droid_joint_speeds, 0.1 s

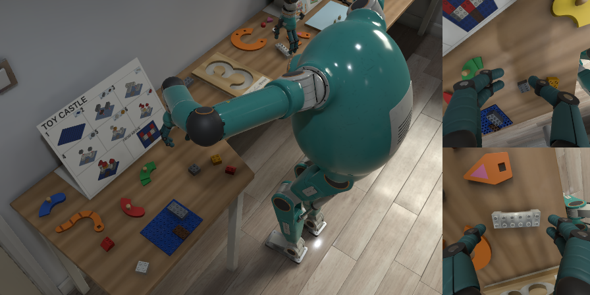R joints 75 89 -76 117 85 -67 -110, 401 -350 50, -1 0 -100, -92 39 1, 105, tips 0 -61 146, 12 61 147, -12 61 147. L joints 79 102 -77 120 -87 67 -87, 380 398 104, 0 -1 -100, -57 -82 0, 40, tips 0 29 145, 12 -28 146, -12 -28 146. Torso joints 442. Base. Camera -289 1073 1195, 38 -52 -77, -80 -59 1

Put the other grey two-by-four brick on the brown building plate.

[0.02, 0.03, 0.01, 0.03, 0.01, -0.01, 0.00, 0.17, 0.000, 0.000, 0.000, 0.000, 0.000, 0.000, 0.000, 0.000, 0.000, 0.62, -0.62, -0.35, -0.22, -0.04, 0.20, -0.15, 0.68, 0.000, 0.000, 0.000, 0.000, 0.000, 0.000, 0.000, 0.000, 0.000, -0.006, 0.000, 0.000, 0.00]
